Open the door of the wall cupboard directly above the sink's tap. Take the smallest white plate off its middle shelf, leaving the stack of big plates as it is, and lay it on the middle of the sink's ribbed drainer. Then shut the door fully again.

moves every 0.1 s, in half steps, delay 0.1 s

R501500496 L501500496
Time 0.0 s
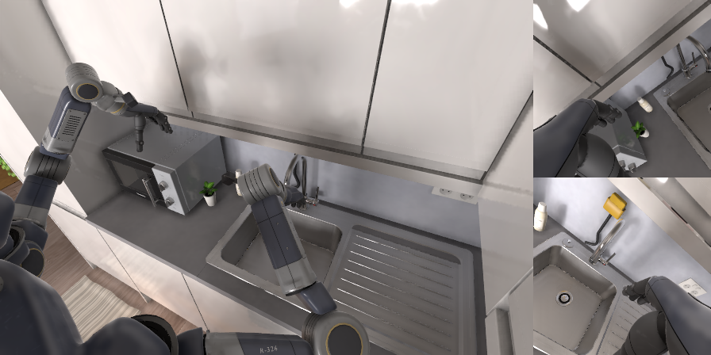C539 R500635379500600500548500588096t515488623i521606624m504606625r487607622l472604602e518625295 L407597430500600500452500412096t515512623i521394624m504394625r487393622l472396602e339599402

R503498495499496496500 L499498498501500498500
R507492496497488490500 L498498501503502495500
R514484496496476478500 L493496504502504493500
R519476495493464465500 L487490505502504491500e476508496
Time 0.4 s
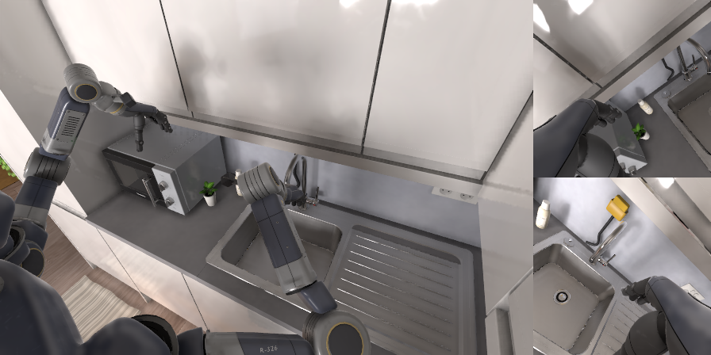C539 R501634379506600499542499591096t515488623i521606624m504606625r487607622l472604602e519624295 L407597431502600501451502413096t515512623i521394624m504394625r487393622l472396602e338600402

R525470493490456455500 L485488504502502491500e478504495
R527466493489454451500 L489490499500500494500e492512500
R531466492487454452500 L495496495e507512504
R533468493487454450500 L500498494498500501500
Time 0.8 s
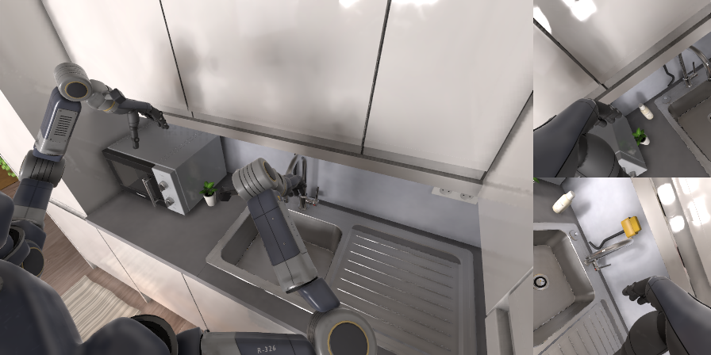C539 R507626379540592499509497600096t515488623i521606624m504606625r487607622l472604602e520617292 L404595432508600501450505413096t515512623i521394624m504394625r487393622l472396602e334601402

R534470495489454449500 L503500495
R532470496488454447500e501476481
R530470494488456445500e501478479
R530472494488460445500e501484479
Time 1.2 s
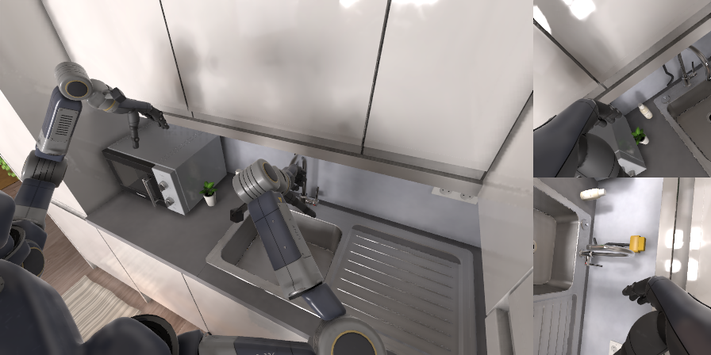C539 R515620379568573509479508598096t515488623i521606624m504606625r487607622l472604602e520611286 L404595432508600501450504413096t515512623i521394624m504394625r487393622l472396602e335602402

R530472496487462443500e501488479
R532474498489464441500e499484473
R533476500489466441500
R531476500488468439500
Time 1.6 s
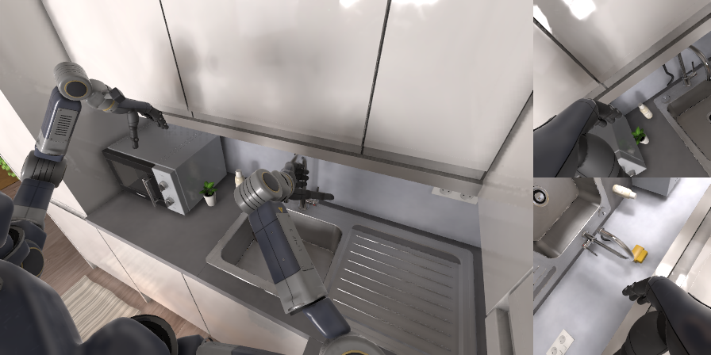C539 R523611380589535529459533585096t515488623i521606624m504606625r487607622l472604602e520608278 L404595432508600501450504413096t515512623i521394624m504394625r487393622l472396602e335602402

R530476503490470438500
R530478503492474436500
R528480505492478436500
R526480506493482434500e497494488
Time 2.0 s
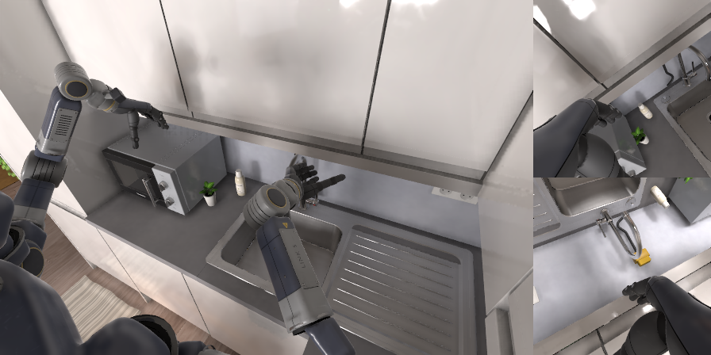C539 R529605383588494547465559573096t515488623i521606624m504606625r487607622l472604602e520607270 L404595432508600501450504413096t515512623i521394624m504394625r487393622l472396602e335602402

R526480506493486434500
R525478508493488434500
R525480508493492432500
R523480509495496431500
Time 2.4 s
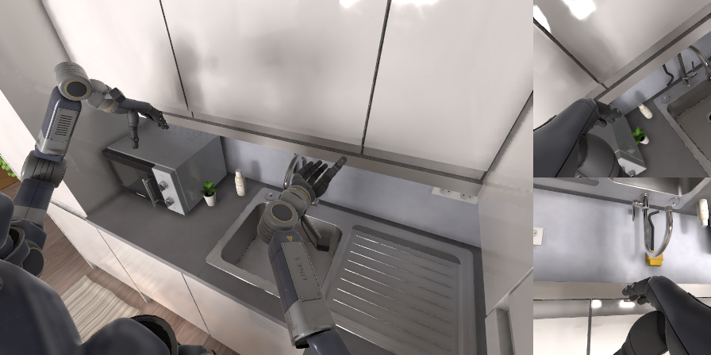C539 R534598386569456557492574567096t515488623i521606624m504606625r487607622l472604602e519607265 L404595432508600501450504413096t515512623i521394624m504394625r487393622l472396602e335602402

R519482510495498439500
R514484507495500448500
R509488504498502459500
R506492500500502475500
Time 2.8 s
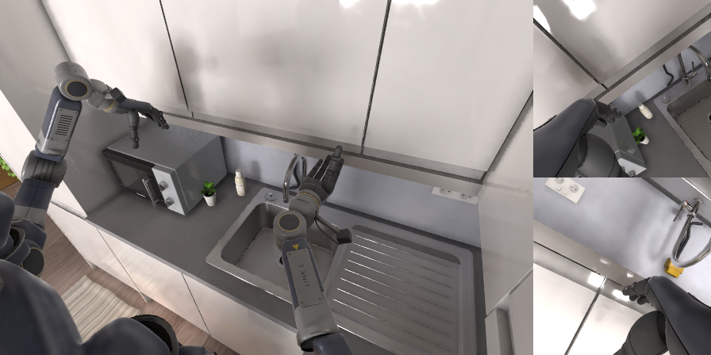C539 R537594388546435560522574564096t515488623i521606624m504606625r487607622l472604602e519611265 L404595432508600501450504413096t515512623i521394624m504394625r487393622l472396602e335602402

R503496497499500488500
R503498495
hold
hold
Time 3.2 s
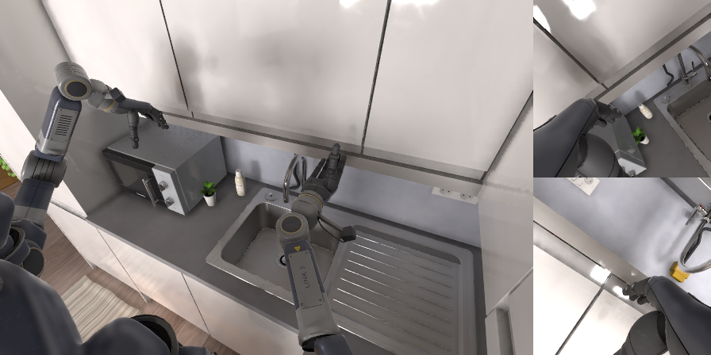C539 R537593389538430560531571563096t515488623i521606624m504606625r487607622l472604602e519614266 L404595432508600501450504413096t515512623i521394624m504394625r487393622l472396602e335602402

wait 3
R504498491 L502498491
hold
R502500493502500499500
hold
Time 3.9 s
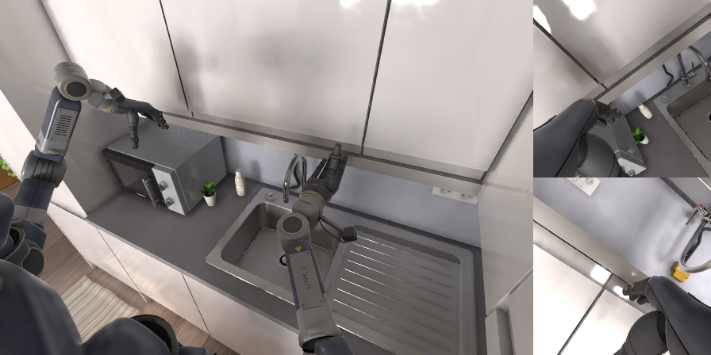C539 R537592388538430560531571563096t515488623i521606624m504606625r487607622l472604602e519613265 L404595432508600501450504413096t515512623i521394624m504394625r487393622l472396602e335602402

hold
R507498504
R514496513
R518494520
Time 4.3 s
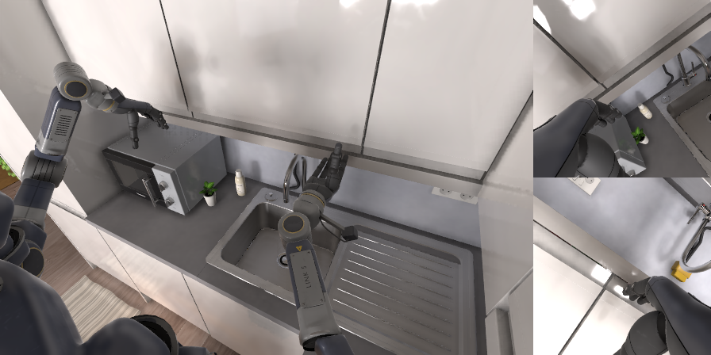C539 R538592390538429559532570564096t515488623i521606624m504606625r487607622l472604602e519614266 L404595432508600501450504413096t515512623i521394624m504394625r487393622l472396602e335602402

R521494524
R521494524
R518494520
R514492515
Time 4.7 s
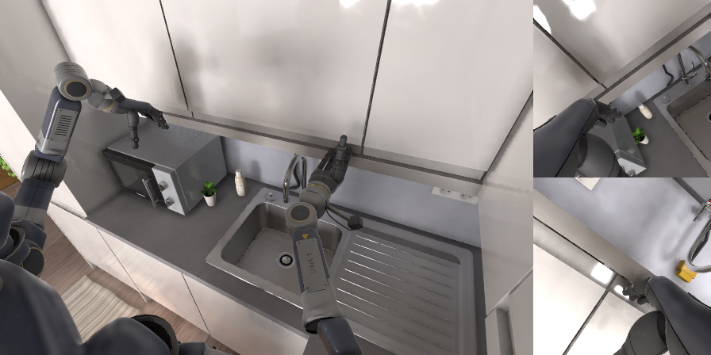C539 R542591395538429559532570564096t515488623i521606624m504606625r487607622l472604602e520613271 L404595432508600501450504413096t515512623i521394624m504394625r487393622l472396602e335602402

R508488508
R504482501
R504472501m500502500
R504468501
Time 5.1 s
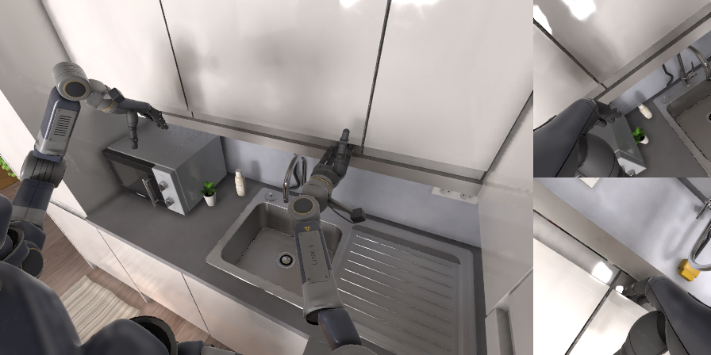C539 R544588397538430560531571563096t515488623i521606624m504606625r487607622l472604602e520610274 L404595431508600501450504413096t515512623i521394624m504394625r487393622l472396602e335602402

R504460501
R504454501 L501502498
R502452501i500495502r500496501
R502454501i500493503m500494504r500493502
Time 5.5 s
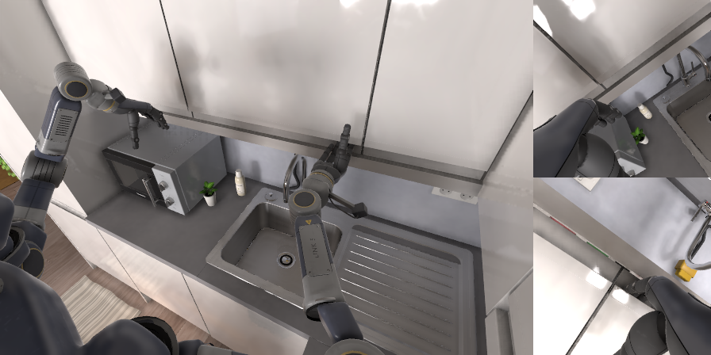C539 R544586397540433563529574561096t515488623i521611622m504612622r487612620l472604602e519602273 L405595432507600501450504413096t515512623i521394624m504394625r487393622l472396602e335602402

Ri499490504m499491505r500490503
R502460499i499488505m499489506r500488504
R499458496514504492500i499487505m499488506r500487504
R496456491i500485505m499486506r500486505
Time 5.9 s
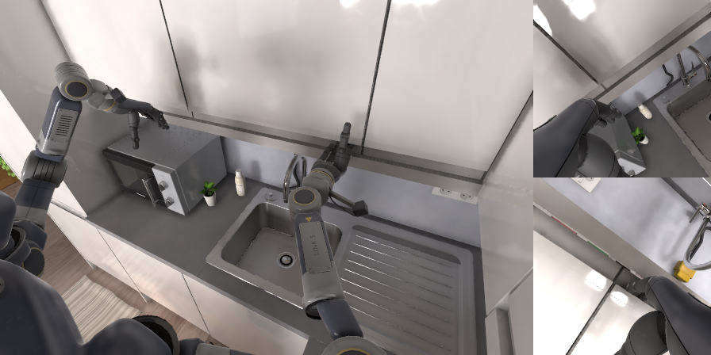C539 R544585397540435564528576559096t515488623i521613621m504614622r487614619l472604602e518599272 L405595432507600501450504413096t515512623i521394624m504394625r487393622l472396602e335602402

R493454487516504492500i500484506m500485506r500485505
R490452484516504492500i500482506m500483505r500483505
R487452481514504492500i499481506m500481505r501482505e508532525 L493496489
R486452477514504492500i499479507m500478505r501480505e510538522
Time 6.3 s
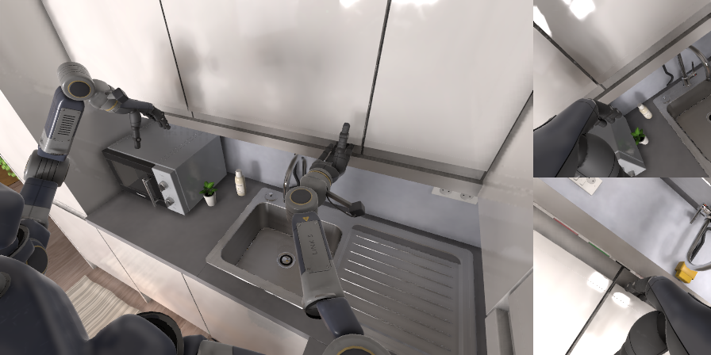C539 R543585396542435563530576558096t515488623i521614621m504616624r487614619l472604602e518598271 L405596433507600500450504413096t515512623i521394624m504394625r487393622l472396602e335602402

R482454472516504492500i499477507m500475505r501478505e509538520
R476458465516504492500i499475508m500473505r501476506e507534521
R473464460514506492500i499474508m500472504r501475506e508534514
R473472461514506492500i499473507m500471503r500475505e508538516
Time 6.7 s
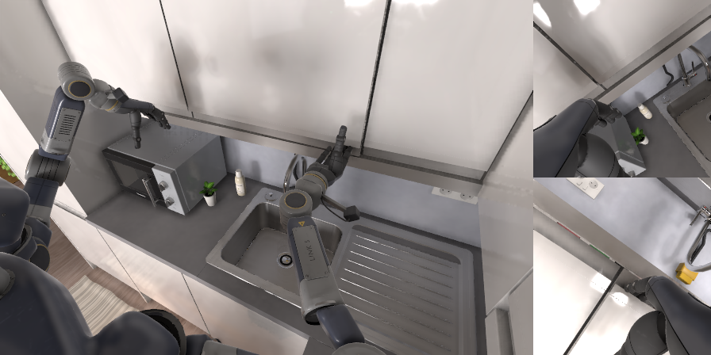C539 R541586394543435562532575557096t515488623i521612621m504615624r487613619l472604602e519601269 L405596433507600500450504413096t515512623i521394624m504394625r487393622l472396602e334602402

R477480467516506492500i499474507m500471503r501476504e509542518 L496498491
R476482465518506491500i500476506m500474502r501478503
R471484458518504491500m501477501
R464482449520504489500r501485502
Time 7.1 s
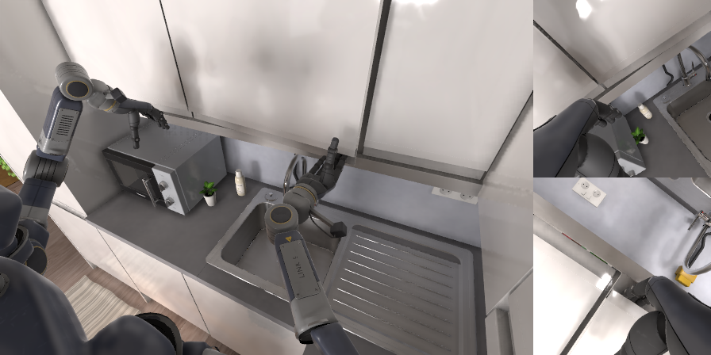C539 R536588386545433559535574557096t515488623i521602625m504603626r487602622l472604602e519605266 L405595432507600500450504413096t515512623i521394624m504394625r487393622l472396602e335602402

R458482443519504487500i500486503m500484500r501488502
R455482439519504487500i499488502m500486500r501490502
R454482442519504487500i499490502m500488500r501493501
R454482444521504486500i499492502m500489500r500495501
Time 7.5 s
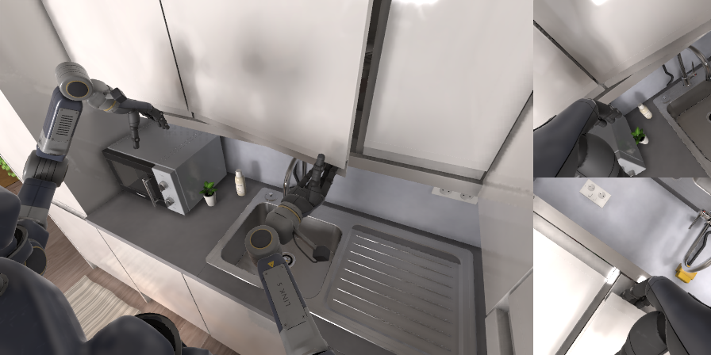C539 R526590374544427553541568560095t515488623i521597627m504599627r488598624l472604602e518613261 L405595432507600500450504413096t515512623i521394624m504394625r487393622l472396602e335602402

R455482446519504487500i499494501m500491500r500496501
R456482451517504487500i499494501m500491500r500497501
R460484459517502487500i500494501m501491500r500497501
R468486465515502488500i500495501m501490501r501498500
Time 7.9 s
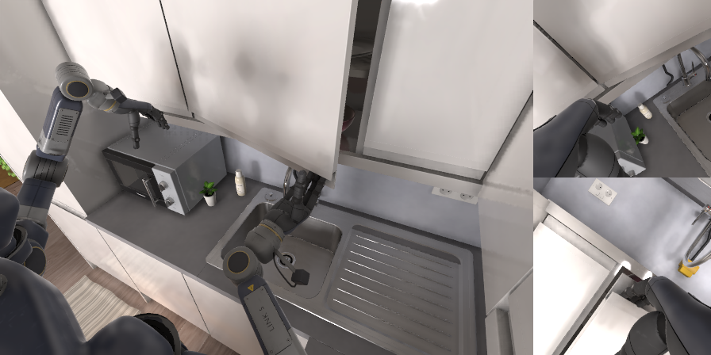C539 R516590364542421546547562564096t515488623i521601626m504603626r487602623l472604602e517620258 L405595432507600500450504413096t515512623i521394624m504394625r487393622l472396602e335602402

R476490471512502491500m500490501
R484500479511500493500i500495501r501497500
R490512486509500494500m500490501r500498500
R496518491i500497501
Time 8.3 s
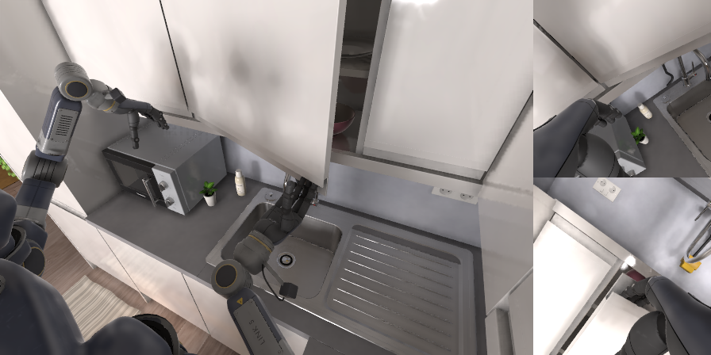C539 R511591359540418542549557566096t515488623i521601625m504604626r488603623l472604602e517624257 L404595432507600500450504413096t515512623i521394624m504394625r487393622l472396602e335602402

R500520494i501500501m500494501r499504499
R503516497i501503500m500499501r500505499
Ri501505499m500507500
Ri500506498m500509499
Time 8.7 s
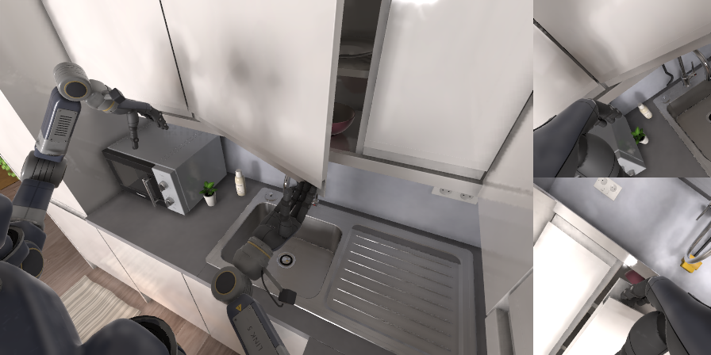C539 R510594358538416540551555567095t515488623i521599626m504596627r488604622l472604602e516628257 L404595432508600501450504413096t515512623i521394624m504394625r487393622l472396602e335602402

Rm500508498r500501500
hold
Ri500503499
Ri500503499m500501500
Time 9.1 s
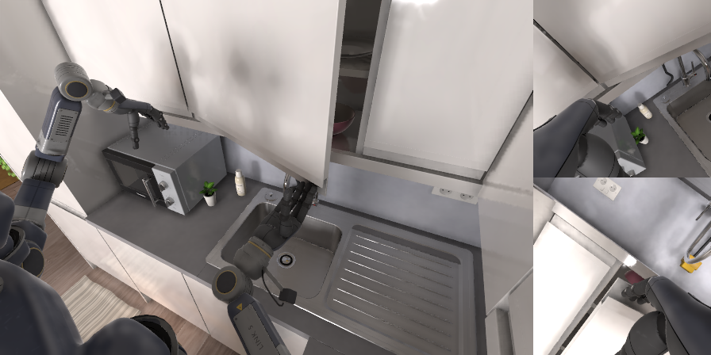C539 R510595359538416540550555567096t515488623i521603625m504606625r488607622l472604602e516628257 L404595432508600500450504413096t515512623i521394624m504394625r487393622l472396602e335602402

hold
R498504492
R489514482500502500500
R499532480501510496500
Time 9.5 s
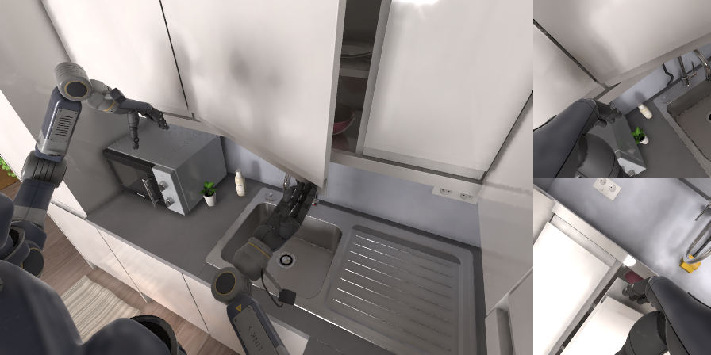C539 R510595358538416540550555567096t515488623i521606624m504606625r488607622l472604602e516629257 L404595432508600501450504413096t515512623i521394624m504394625r487393622l472396602e335602402

R541554489501524489500
R584558505504532483500t500509501i500494501m500493500r500493500l500495503e501528529
R614536518510534475500i500489501m500488500r500488500l500491504e507516542
R622510532516532465500t500514501i500487501m500488500r500489500l500491504e513510565
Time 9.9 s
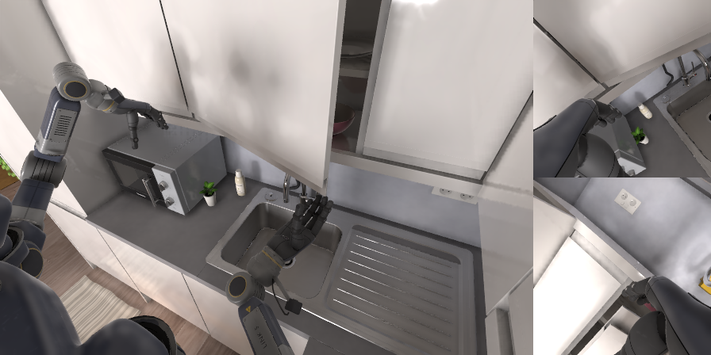C539 R518604357537413533564549559096t515489623i521604625m504605625r488605622l472604603e515634258 L404595432508600501450504413096t515512623i521394624m504394625r487393622l472396602e335602402

R610490548516528459500t500513500i500488500m500488500r500489500l501492503e517504589
R580480562516524457500t500509500i500493500m500493500r500494500l501494503e516498608
R522472569514518459500t500511500i500495500r500493500l500494502e509496622
R468470566513512463500t500504500m500497500r500497500l500494502
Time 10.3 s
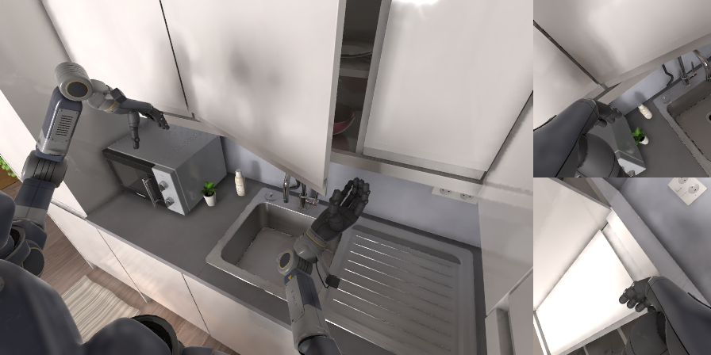C539 R541603369510401514588515545067t515506624i521588626m504589625r488591622l473592608e518635274 L405595432507600501450504413096t515512623i521394624m504394625r487393622l472396602e335602402

R442474546512508474500t500509500i500496500r500495500
R438482524508504481500t501520498i500489500m500493500
R440486509507500486500t500503500i500498500m500499500
R438486502507500488500t499492500m500498500
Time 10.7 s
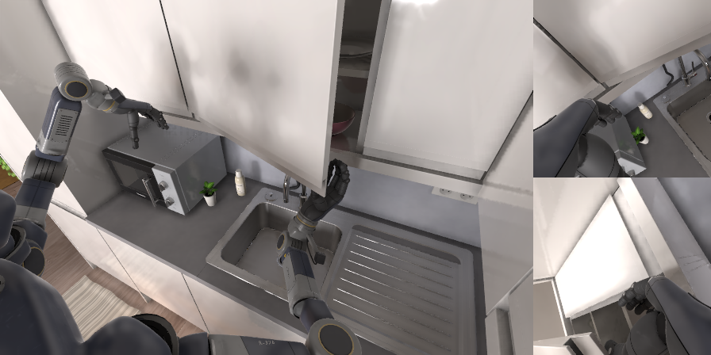C539 R527598379490401506591494541046t516521624i521581626m504585625r488585622l472587610e517635292 L404595432508600500450504413096t515512623i521394624m504394625r487393622l472396602e335602402

R434488499507498488500t499485501
R427488496507498486500t499488500
R417486497508496483500t500494500e492492539
R410482496510494483500t500498500e490488548
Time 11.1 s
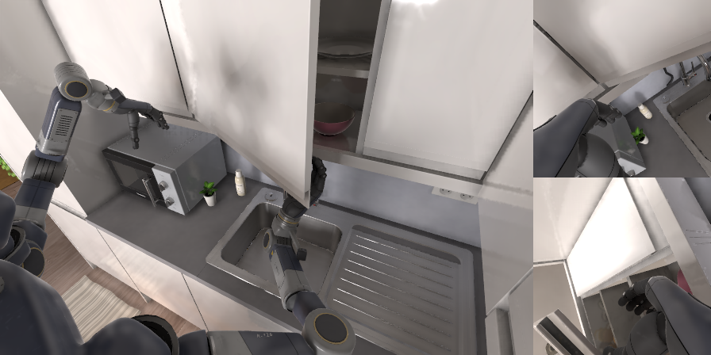C539 R514596379482402502590484541059t515510624i521584626m504585625r488585622l473587610e516635297 L405595432507600501450504413096t515512623i521394624m504394625r487393622l472396602e335602402

R406478496512492482500e488488549
R406476496511492480500t500501500e486488549
R410476496512492482500e484486552
R417478497512490484500
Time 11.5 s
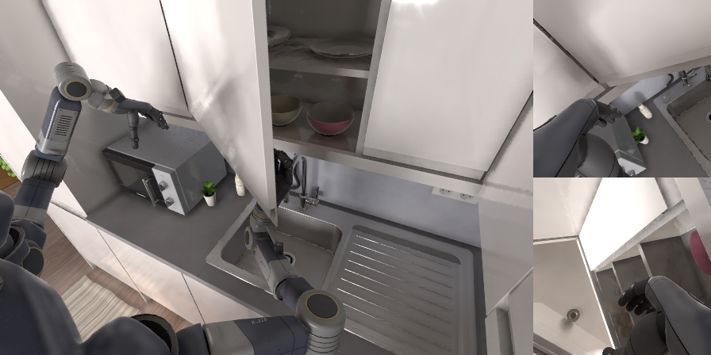C539 R490591379467406491583467544060t515509624i521584626m504584625r488585622l473587610e514632305 L404595432508600501450504413096t515512623i521394624m504394625r487393622l472396602e335602402

R423480497512488484500
R430480500511488487500e477504545
R434480501512488489500e472514544
R438482500514488490500
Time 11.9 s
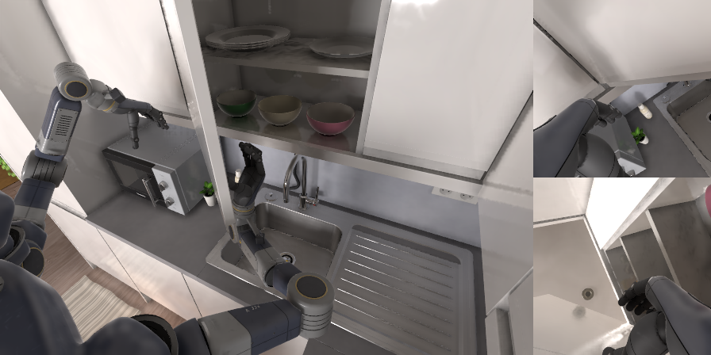C539 R473586379459411480575455548060t515509624i521584626m504584625r488585622l473587610e511631313 L404595432508600501450504413096t515512623i521394624m504394625r487393622l472396602e335602402

R444484500514488492500
R449484501513486493500
R452484500513486495500
R456484499514486498500e464506544
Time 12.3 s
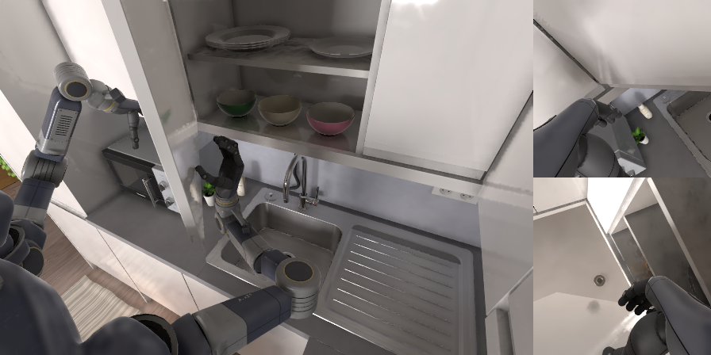C539 R460583379457416466567445550060t515509624i521584626m504584625r488585622l473587610e506630322 L404595432508600501450504413096t515512623i521394624m504394625r487393622l472396602e335602402

R462486497512486499500e464516538
R468488498508486500500e467512533
R472488497509486502500
R479486497511484503500t500495500i500506500m500505500r499505500l500505499
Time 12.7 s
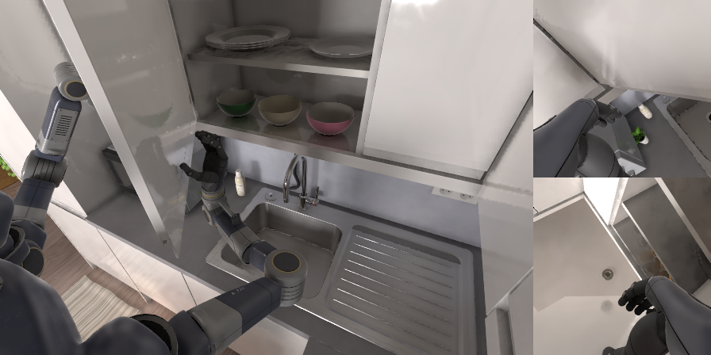C539 R453580380460420456562441551060t515509624i521584626m504584625r488585622l473587610e500632329 L404595432508600501450504413096t515512623i521394624m504394625r487393622l472396602e335602402

R489482499512476507500t500490500i500510500m500510500r499510500l500509497e460512535
R509474502516466512500t500496500i500505500m500505500r500504500l500504499e457514534
R545466505520452520500t500491500i500509500m500509500r500509500l500507497
R578458507521442526500t500493500l500505498e467504525
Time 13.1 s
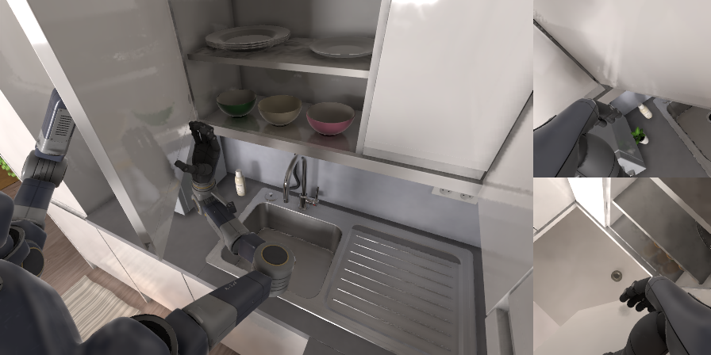C539 R452575380479424439554439558074t515502625i521592626m504592625r487592622l472594608e493633335 L404595432508600501450504413096t515512623i521394624m504394625r487393622l472396602e335602402

R599456507522438529500m500506500e473510517
R610458509523438531500
R612456510526438535500
R606456512526438537500
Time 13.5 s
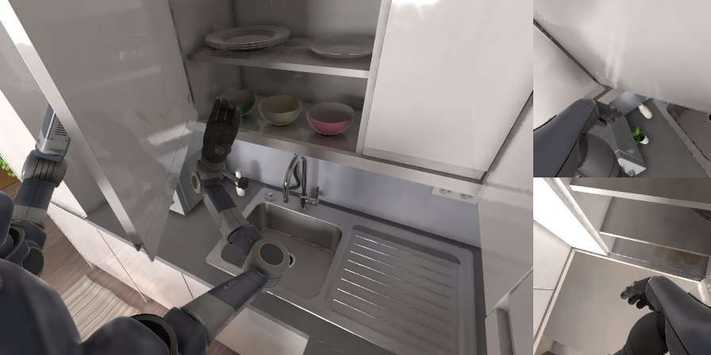C539 R473567382520434428540438568088t515495624i521598626m504598625r487598622l472598606e489633338 L404595432508600501450504413096t515512623i521394624m504394625r487393622l472396602e335602402

R592460511526440537500
R577462509524442537500
R565462510525444541500
R556462510526446543500
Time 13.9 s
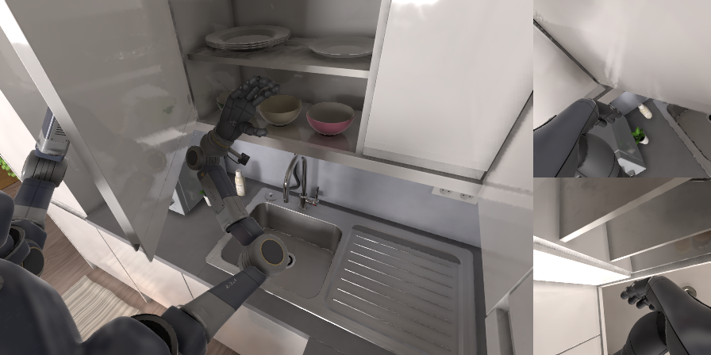C539 R497559387572465440526433570088t515495625i521598626m504598625r487598622l472598605e488630340 L404595432508600501450504413096t515512623i521394624m504394625r487393622l472396602e335602402

R544466509526448543500
R534468506523450542500
R528468505524450543500
R524468506525450547500
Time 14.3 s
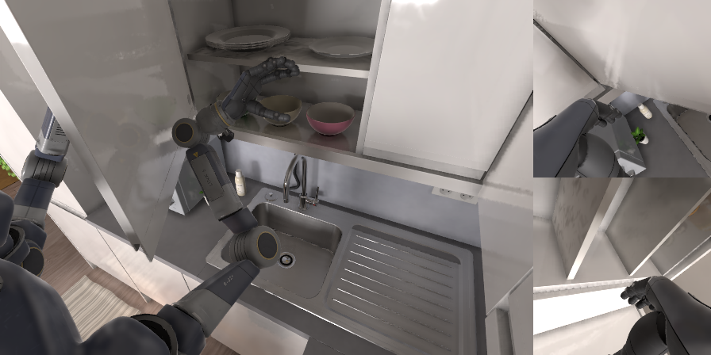C539 R507552391595502470523428566088t515495625i521598626m504598625r487598622l472598605e484625344 L404595432508600501450504413096t515512623i521394624m504394625r487393622l472396602e335602402

R520470505525450547500
R516470504524450545500
R516472504524448545500
R516476504527448547500
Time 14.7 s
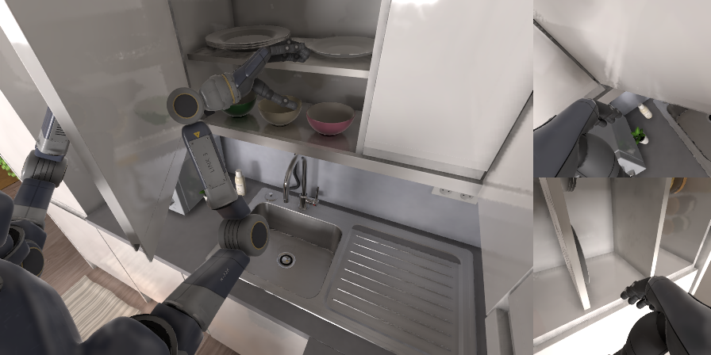C539 R511547395591539511525425561088t515495625i521598626m504598625r487598622l472598605e478617347 L404595432508600501450504413096t515512623i521394624m504394625r487393622l472396602e335602402

R516478504527450547500
R513480503524450545500
R511482501523454542500
R511486501520462536500
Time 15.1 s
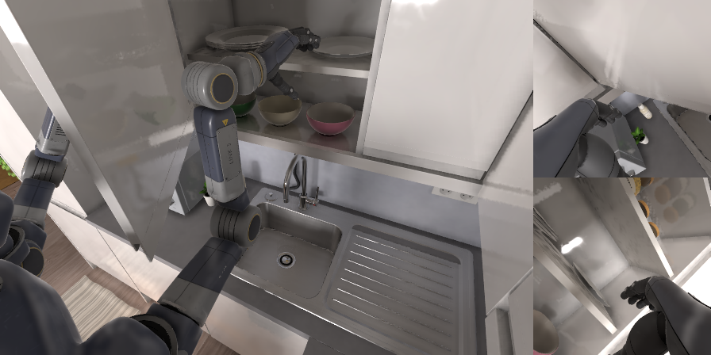C539 R513544398565560547528424558088t515495625i521598626m504598625r487598622l472598605e475608349 L404595432508600501450504413096t515512623i521394624m504394625r487393622l472396602e335602402

R508490500513474526500
R506494498508484514500
R503498497506492507500
hold
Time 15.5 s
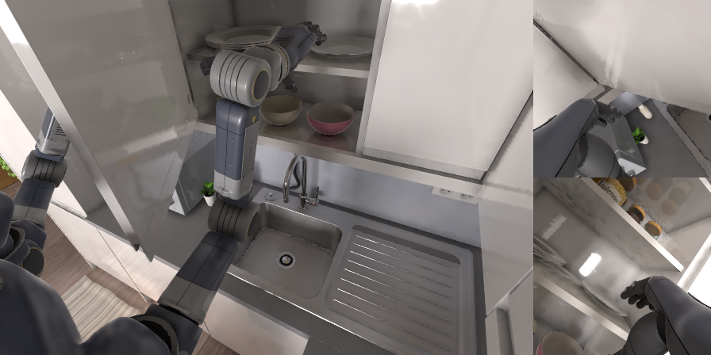C539 R513542400540565565531424556088t515495625i521598626m504598625r487598622l472598605e474603348 L405595432508600501450504413096t515512623i521394624m504394625r487393622l472396602e335602402

hold
hold
hold
R512504505498500501500
R525508516497500503500
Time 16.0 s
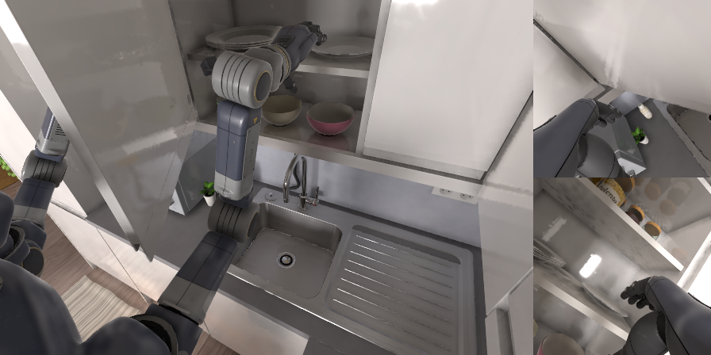C539 R513541400539564566532423556088t515495625i521598626m504598625r487598622l472598605e474604348 L404595432508600501450504413096t515512623i521394624m504394625r487393622l472396602e335602402

R543514532495498503500
R560520547493498504500
R565522553491498506500
R562520554493498506500
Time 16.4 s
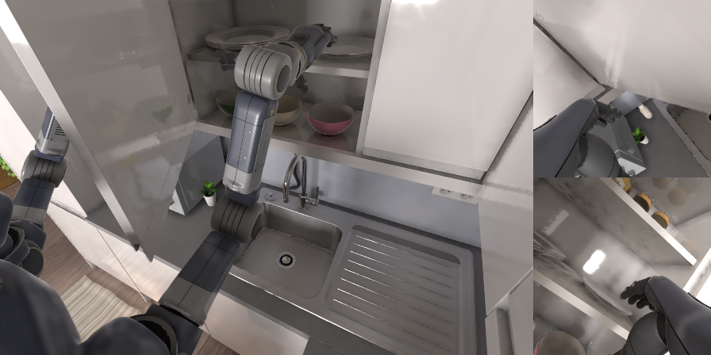C539 R522545408536568564533427560088t515495625i521598626m504598625r487598622l472598605e477602347 L404595432508600501450504413096t515512623i521394624m504394625r487393622l472396602e335602402

R552514549497498503500
R540510543
R529506540500500500500
R525504539
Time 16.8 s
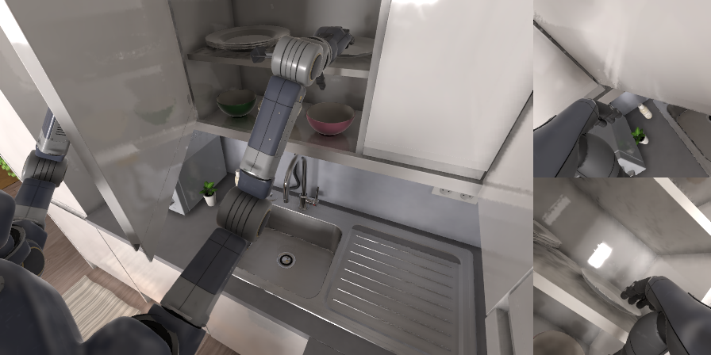C539 R532548419533572561534431563088t515495625i521598626m504598625r487598622l472598605e481596343 L405595432507600501450504413096t515512623i521394624m504394625r487393622l472396602e335602402

R520508530
R516516521
R511520512
R507522504
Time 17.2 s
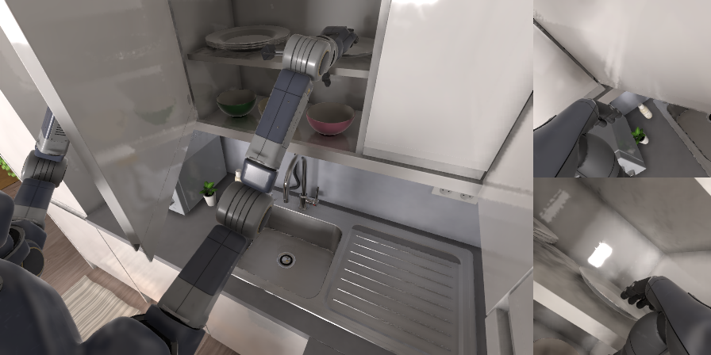C539 R538550429533572561534431564088t515495625i521598626m504598625r487598622l472598605e482591341 L404595432508600501450504413096t515512623i521394624m504394625r487393622l472396602e335602402

R504520501
R502516499
R498510492
R494504483
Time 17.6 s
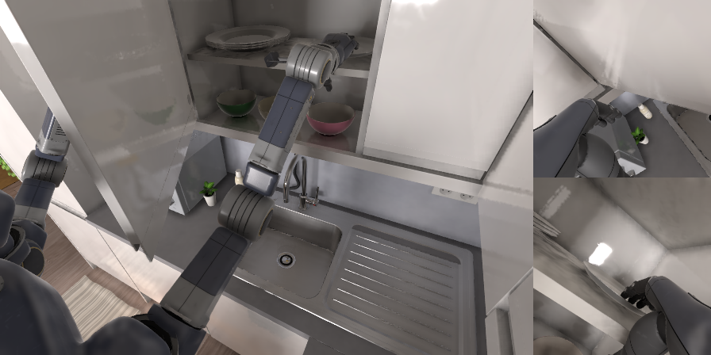C539 R539554431533572561534431563088t515495625i521598626m504598625r487598622l472598605e482594342 L404595432507600501450504413096t515512623i521394624m504394625r487393622l472396602e335602402

R489502472
R482502461
R478502456
R477502452i500499500r500499500
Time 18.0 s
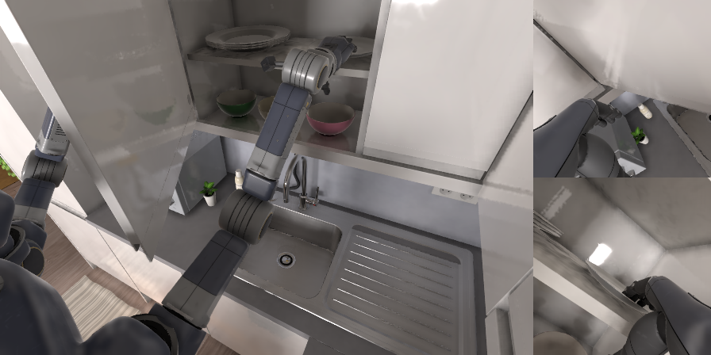C539 R537555427533572561534430563089t515495625i521599626m504599625r487599622l472598605e482599344 L404595432508600501450504413096t515512623i521394624m504394625r487393622l472396602e335602402

R479502450
R479500452i500498500m500498500
R477500452
R477502452r500498500
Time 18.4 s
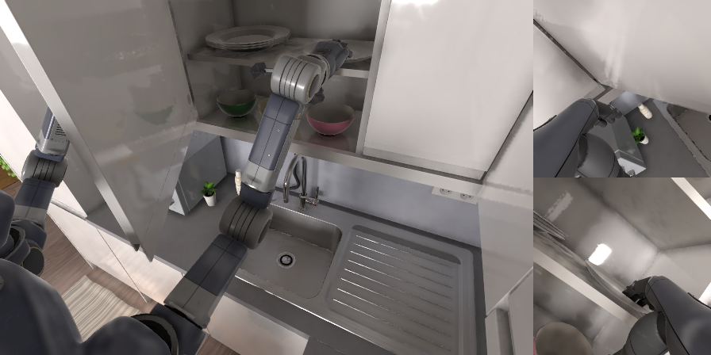C539 R532555418534571561534430563089t515495625i521599625m504600625r487600622l472598605e481605346 L404595432508600501450504413096t515512623i521394624m504394625r487393622l472396602e335602402

R480502454m500498500
R481502457i500498500
R485502467
R492500477m500497500r501498500
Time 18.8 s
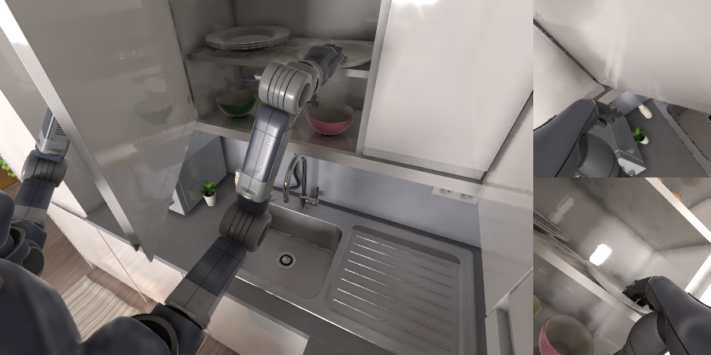C539 R526555408534571561534430563089t515495625i521599625m504599625r487600621l472598605e480608346 L404595432508600501450504413096t515512623i521394624m504394625r487393622l472396602e335602402

R498500486i499497501
Rr500498500
Rr500498500
hold
